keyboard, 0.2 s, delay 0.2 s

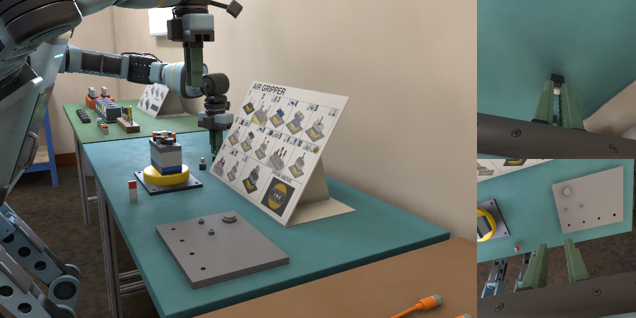R -88 75 819, 0 100 1, 43 1 -90, 23. L -74 339 1282, 0 100 0, 81 0 -58, 9. Base. Camera 381, 0 28 96, 100 1 0

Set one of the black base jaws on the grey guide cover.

L> a11 r33 s19 q6 x9
